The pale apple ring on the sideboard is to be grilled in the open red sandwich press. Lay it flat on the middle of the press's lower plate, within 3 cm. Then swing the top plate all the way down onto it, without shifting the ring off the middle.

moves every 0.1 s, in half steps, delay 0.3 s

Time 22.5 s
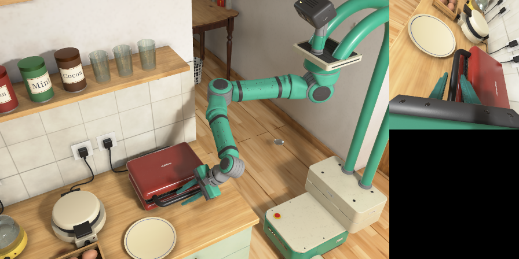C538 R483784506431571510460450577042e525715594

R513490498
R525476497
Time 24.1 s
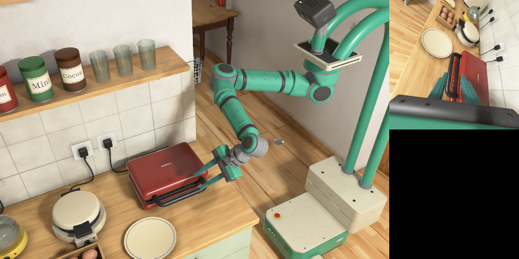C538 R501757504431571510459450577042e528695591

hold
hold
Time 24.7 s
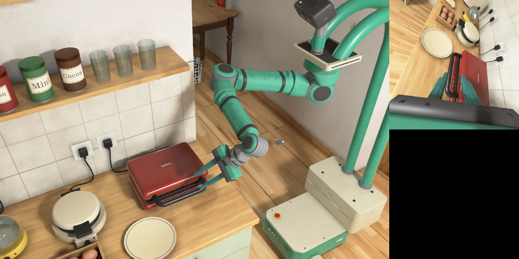C538 R501757504431571510459450577042e528695590

hold
hold
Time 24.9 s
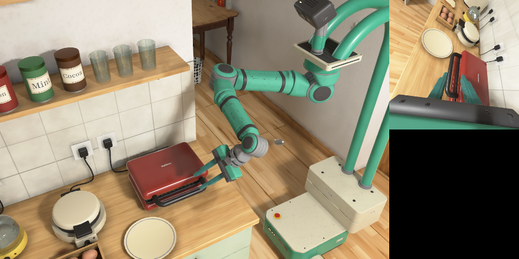C538 R501757504431571510459450577042e528695590

hold
hold
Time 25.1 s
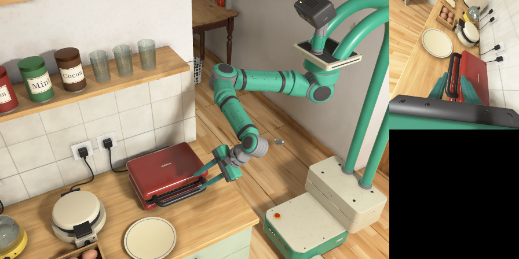C538 R501757504431571510459450577042e528695590

hold
hold
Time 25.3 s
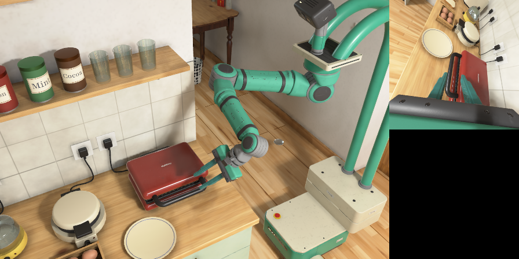C538 R501757504431571510459450577042e528695590

done
